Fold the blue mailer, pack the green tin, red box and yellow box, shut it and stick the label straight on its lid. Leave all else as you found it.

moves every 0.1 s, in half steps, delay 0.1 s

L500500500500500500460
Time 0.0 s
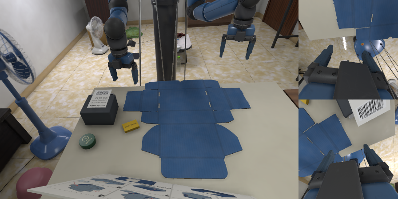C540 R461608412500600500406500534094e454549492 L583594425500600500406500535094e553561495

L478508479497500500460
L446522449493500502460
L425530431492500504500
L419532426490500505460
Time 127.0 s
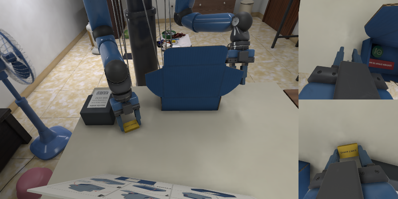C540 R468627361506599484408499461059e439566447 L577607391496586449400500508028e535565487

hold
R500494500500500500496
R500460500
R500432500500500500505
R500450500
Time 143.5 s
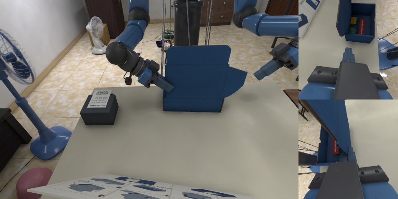C540 R510598381576564495493501400007e480557462 L586592381426567492508521597000e600563460

L504500495500502503500
L511500483499506507500
L512498479498506509500
L508498488
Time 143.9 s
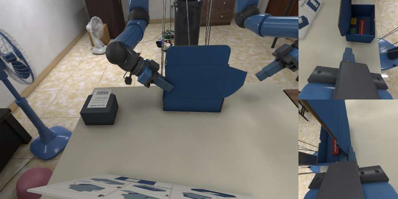C540 R510598381576564495493501400007e480557463 L588592379423564494511522597000e603562456

hold
hold
hold
hold
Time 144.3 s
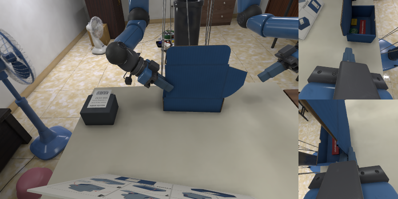C540 R510598381576564495493501400007e480557462 L588592378423563494511522597000e603562455

L478512479511500499500
L458522457521500500500
L449524452524500499500
L446520459520500498500
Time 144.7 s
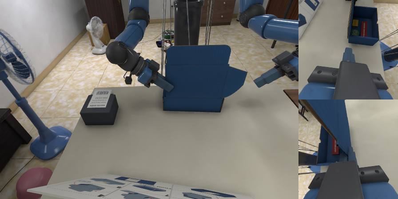C540 R510598381576564495493501400007e480557463 L581596371423564503511509599000e603559446

L441510476511500499500
L444500492503500500512
L466498503
L489498507498500499528
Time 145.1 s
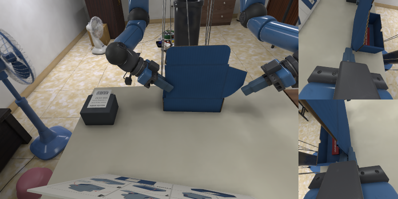C540 R509598381577564495493501400007e480557462 L569597368423564506511504599000e600558443

R502498501 L500500513
L500500516500500500540
L493500518
L485500521500500500519
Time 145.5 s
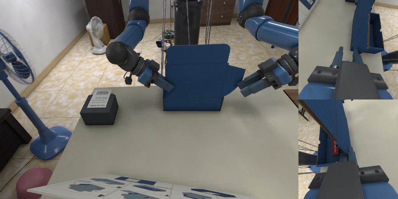C540 R510598381576564496493501400008e480557462 L569597371424564506511504599044e599560446

L476502525
L471502525
L464500524
L459500520500500503491
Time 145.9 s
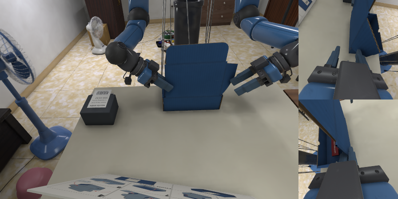C540 R509598381576565496494501400008e480557462 L564598376424565506512504599052e597562452

L459500518
L461500515500498500485
L462500507
L466498500499500502479
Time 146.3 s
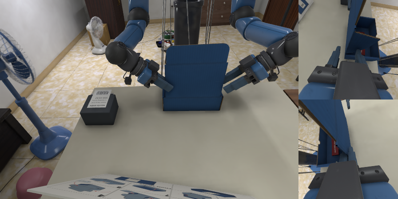C540 R509598381576565495493501400007e480557462 L555598379424565506511504599037e594563455

L470498495
L474500491502500501490
L474500491
L472500492500500500492
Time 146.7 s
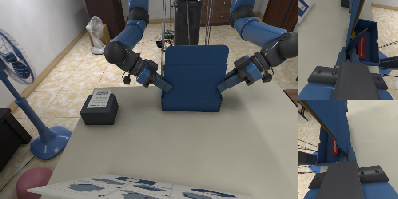C540 R508597381576565495492501400007e479557462 L551598377424564506511504599019e594562454

L475500495
L479500500499502502494
L482502503499502502494
hold
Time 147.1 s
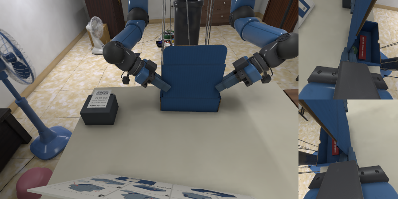C540 R507597381576564494492501400007e479557463 L550597376423564505511504599006e593562453

hold
hold
L483502504500500500490
hold
L482500503
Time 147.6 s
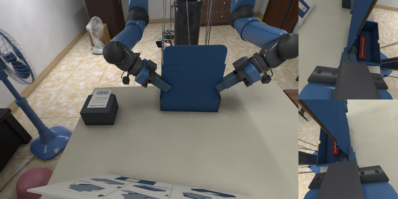C540 R507597381576564495492501400007e479557462 L550598376423564506511504599005e593562453

R520502501501498498507
hold
L483502501
hold
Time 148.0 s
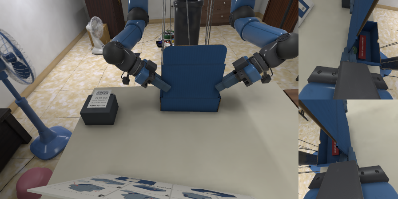C540 R507597381576564495492501400007e479557462 L550597376424564506511504599005e593562453

hold
R504500501500500500497
R504500501500502500500
R510500501494506500500
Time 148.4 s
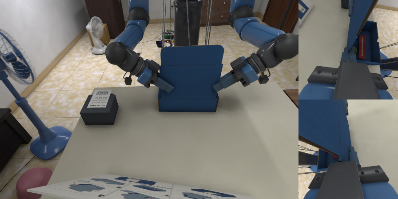C540 R510597381577564495493501400015e480557462 L548598377423564506512504599005e593562453

R517500499489508501496
hold
R511502499495502503494
R508502499496502505494
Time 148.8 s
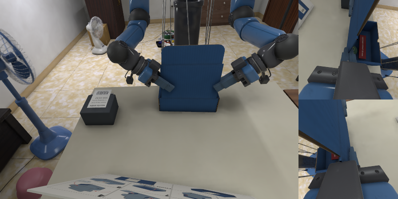C540 R511597381577563490490497401011e480558465 L549598376423564506512505599005e593562453

R508502496497502503495 L492500501501498498519
R508502496499502504495
R507502498499504504495 L493500502
R508504499
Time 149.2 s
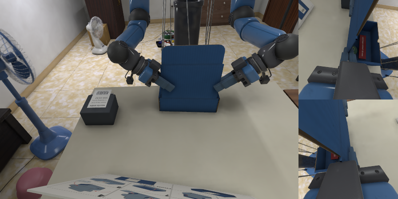C540 R511597380577563490490496401010e481558466 L549598376423564506512505599020e593562453

L493500505501498498531
L500498518
L511496530
L529486525
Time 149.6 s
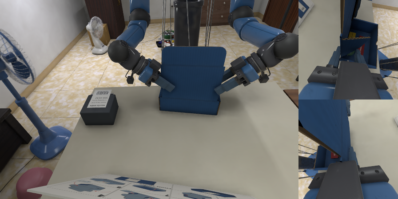C540 R511597380577563488488496401010e481559466 L550598379424564505510504599056e593563457

L546478510
L557472498
L556466493500502503460
L545448483499502510460
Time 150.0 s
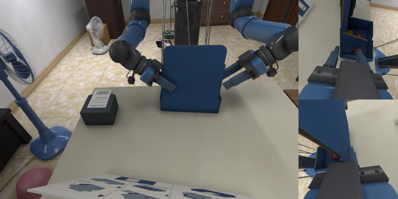C540 R512597381577563489490496401010e481558466 L560592380423564505511505599055e596563456

L532430477497502519460
L515412473497502529500
L501402472496502536500
L495398469495504537500
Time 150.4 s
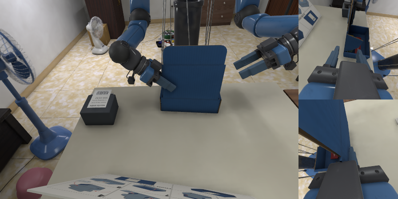C540 R512597381577563489489496401010e481558466 L565576375414550505511508599055e600560448

L496404471494504535500
L498440480498502521500
L500480494499500507460
L499498502500498500469
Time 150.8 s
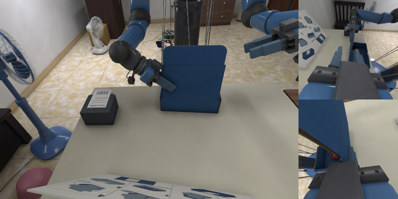C540 R512597381577563489489496401010e481558466 L565560370406532506511513599024e602558442

L499500502
L500500500500500500500
hold
hold
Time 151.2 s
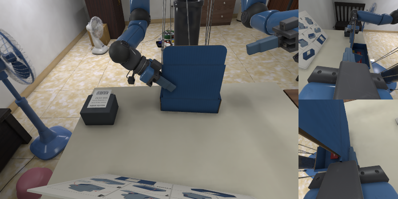C540 R512597381577563489489496401010e481558466 L565559371406533506511513599000e602558443

L465498501501502498500
L432494506505504497500
L420494508507504495500
L420492508505502494500
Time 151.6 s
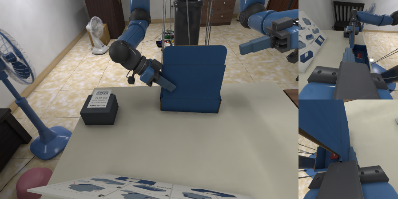C540 R512597381577563489489496401010e481558466 L555559371406534508513511599000e598558443

L423492508504502495500
L430492506505502497512
L458496506
L489498507500502500528
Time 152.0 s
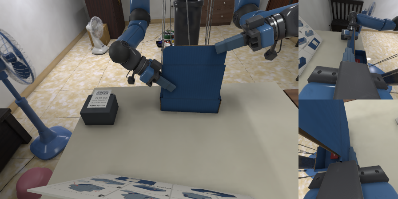C540 R512597381577563489489496401010e481558466 L539557373408537511515507599000e593558443

L502502510
L504504517500500500540
L503512521500500500534
L503520521500500500526
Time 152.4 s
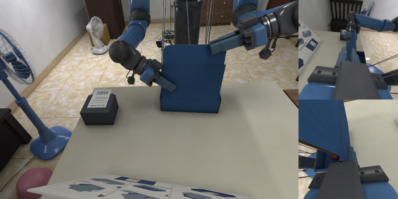C540 R512597381577563488490494401010e481559466 L539558376408537511515507599032e593560446

L505530522
L505536522
L504542514
L502542507504500498500
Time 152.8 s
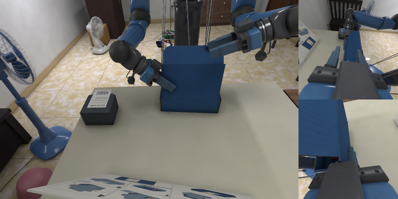C540 R512597381577563488489495401010e481559466 L540564380408537512515507599052e593562451

L500538500522500495500
L498534496539500494500
L498530496541500492500
L501526498536500491500
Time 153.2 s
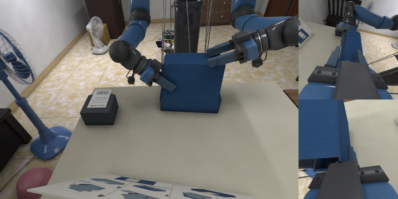C540 R512597381577563489490495401010e481559466 L539571381409536519515486598051e593560448

L501522498535500493500
L501522498538500493500
L501524498541500492500
R498500499503502503514 L501522498539502494500
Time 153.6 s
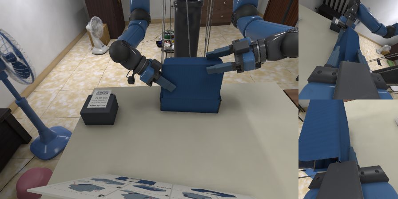C540 R512597381577563489489495401010e481559466 L539575380410534529513458590052e593558442

L501516498524502497500
L501508498508500496500
hold
hold
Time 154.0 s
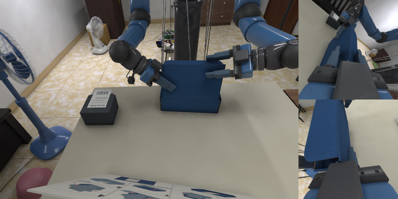C540 R512597381577563489489496401015e481559466 L539577380411531534513445582052e592557440

R501500498500500503500
R500500503499500502531
R497500519
R493498533
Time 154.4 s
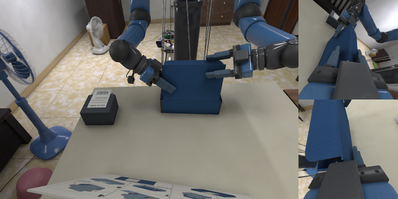C540 R511597381576564488489495401045e481559468 L540577380411531534513445582052e592557440

R474488531
R455480519
R443476512
R440478512502500501539
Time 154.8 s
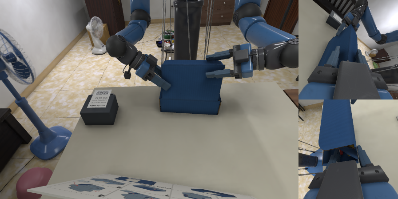C540 R505594387576564488489495401055e479561472 L540577380411531534513445583052e592557440

R442492525506502515500
R447510541508504533500
R456528555511504546500
R472540558513506550500
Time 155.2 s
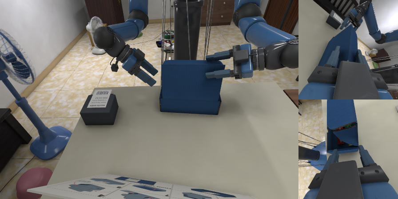C540 R492594394564576490487497401080e480562477 L539577380411531534513445582052e592557440

R516544537509504536500
R554542514504500517500
R544528503
hold
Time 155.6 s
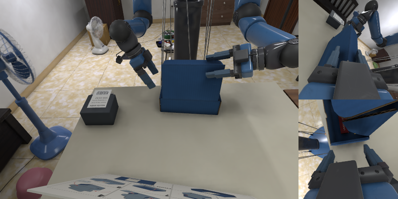C540 R497603401545589493486500401094e484564483 L540577380411531534513445583052e592557440

R500500500500500500500
hold
R501504498500502500500
R506522492499504502500
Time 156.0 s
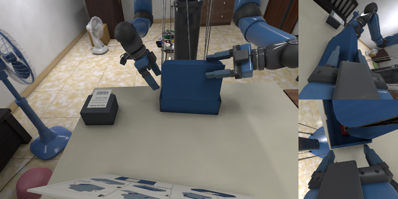C540 R497604401545589493485500401094e484564483 L540577380411531534513445582052e592557440

R510540488499504502500 L500504503494500500500
R509540492 L502512520471502504500
R505528497 L503520537449504507500
R503516500 L505522544445502509500
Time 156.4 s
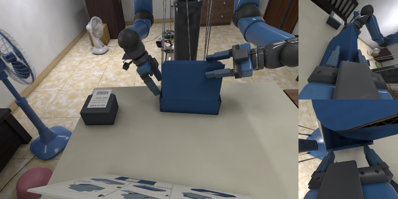C540 R499610400545589492483500401094e485564483 L540579383411533531515458589052e593560447

L505524541449500507497
L504528535455498507500
R500516500500502503500 L503530531457500508500
L502532528455500507500
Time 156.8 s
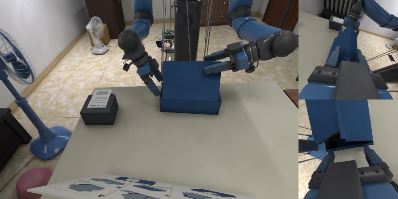C540 R499610400546589492483500401094e484564482 L541583392409537518517493598049e593564463

L502536528456498505500
L502538525456498505500
L503538521458500506500
L503536515464500506500
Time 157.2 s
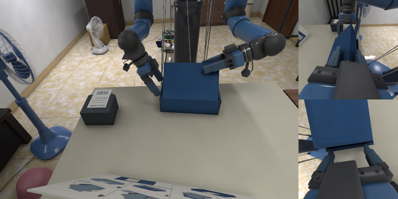C540 R499610400546589492483500401094e484564482 L542590399407536506516526595049e593566476

L501532511468498504500
L501530508471498504497
L500528506473498504500
L500528506479500503500
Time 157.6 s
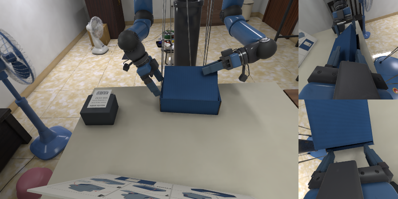C540 R499610400546589492483500401094e484564482 L543597403405532498515548587049e592566483

L500528506489500501515
L501524511518498497500
L501518514546498492523
L501514514550500490500
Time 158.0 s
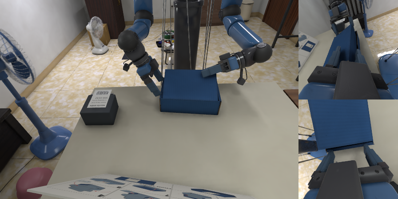C540 R499610400546589492483500401094e484564483 L543601406406533499514544589048e592566483

L501514511542502494500
L500512506536502494500
L500510500536500494500
L500510497535500493500
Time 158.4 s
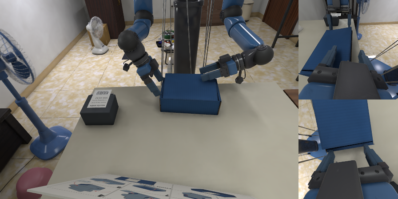C540 R499610400546589492483500401094e484564483 L544604408408537511517513598071e593566479

L500510497531500495500
L500512497521500497500
L500514497510500498500
hold
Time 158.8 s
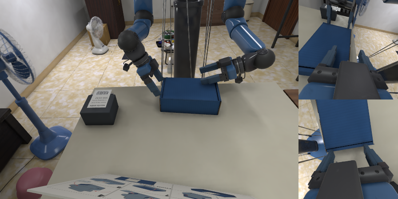C540 R499610400546589492483500401094e484564483 L544606408409537518516494598070e593566475

hold
R494480500 L504470495
R482450503502504501460 L508438491503498497460
R466446506507516485460 L502444479508482488460
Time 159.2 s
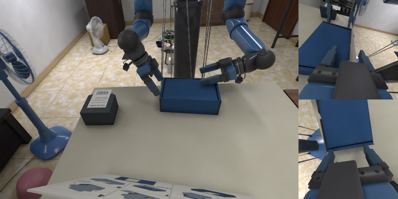C540 R498607400545589492483500402094e484564483 L545602407409537517516493598071e593566476

R451464514516528469460 L496470471514464478460
R440480518519536459500 L490488465519452471500
R436490517523542454460 L488498461519448469500
R435494515524542453460 L489502457520446467500
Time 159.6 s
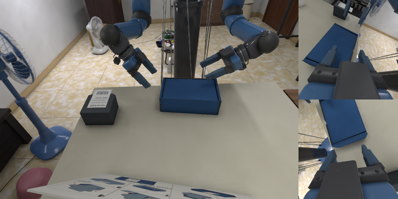C540 R487600403564576490463519409067e479563482 L543596400415553497485481597071e593566482

R433494514523542454470 L491502455522446468500
R433494511522542456500 L494502458522446468500
R433494511523542454500 L495502459520446467460
R430492511523542454500 L494502461520446467464
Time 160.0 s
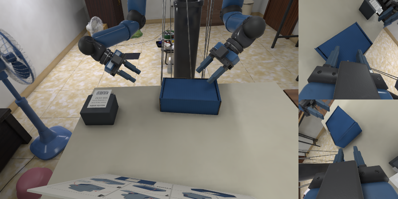C540 R472599406582552477449550430030e472563483 L542596391437574476443477579041e593566481

R427492512523540454500 L494500464520446467500
R427494512523540454500 L496500465520446467500
R427494512523542454500 L497500466520446467500
R425494508523542454500 L497500466522446468500
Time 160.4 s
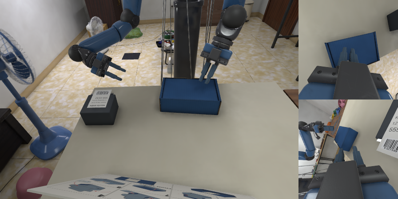C540 R456597409586526456454578457030e465561484 L540596383470590469412486545012e588565469

R424494509525542455500 L499498470520448470500
R423496511525542455500 L499496483512468479500
R423496511522542456500 L500498494504490493500
R422496512522542456500
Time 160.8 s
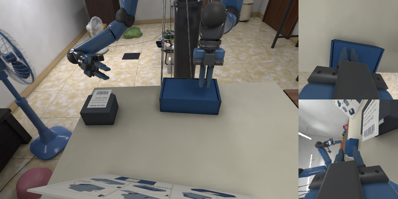C540 R438596411574508433477596485030e460560487 L539596377496597475401500516012e581563458

R427496512521538457500 L503500503
R455498507512524473500
hold
hold
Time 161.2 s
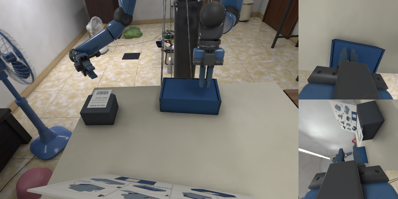C540 R426595413558499418500600499030e458560489 L540596378496597474401500516012e581563459

R501500498
R500500500500500500500
hold
hold
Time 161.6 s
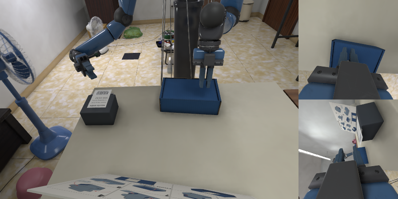C540 R426595413558500418500600499030e458560489 L540596377496597474401500516012e581563459

L502500501
hold
hold
hold
R509526489
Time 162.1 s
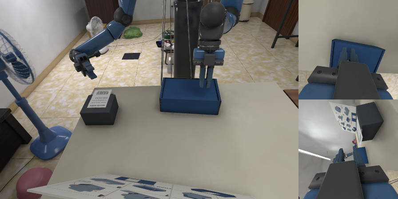C540 R426595413558500418500600499030e458560489 L540596378496597474401500516012e581563459

R515554479503498500500
R519562474504498501500
R520556470505498504500
R523534467
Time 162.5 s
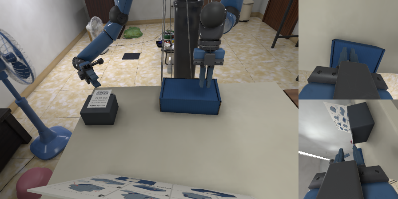C540 R430608407559502419499600501030e451556483 L540596378496597474401500516012e581563459

R527512465
R530504465498500499500
R527500468
R514498480
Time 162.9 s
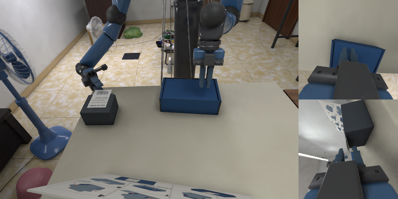C540 R436609399559501419499600501030e452556479 L540596378496597474401500516012e581563459

hold
hold
R500500500498500499470
R500500500
